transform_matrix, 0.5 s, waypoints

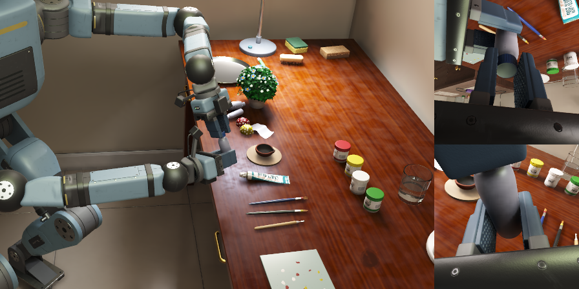R 710 299 133, 29 96 -1, 87 -27 41, 27. L 678 300 201, 42 1 -91, 10 99 6, 21. Camera 1367 -726 1014, -46 68 -57, 80 59 6
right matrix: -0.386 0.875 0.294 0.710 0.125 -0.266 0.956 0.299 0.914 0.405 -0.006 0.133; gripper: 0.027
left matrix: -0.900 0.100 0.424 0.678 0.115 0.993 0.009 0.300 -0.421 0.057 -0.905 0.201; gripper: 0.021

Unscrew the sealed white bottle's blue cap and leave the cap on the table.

right matrix: -0.389 0.875 0.290 0.710 0.122 -0.263 0.957 0.298 0.913 0.407 -0.004 0.132; gripper: 0.021
left matrix: -0.639 -0.643 0.421 0.678 -0.706 0.708 0.011 0.300 -0.305 -0.290 -0.907 0.200; gripper: 0.013
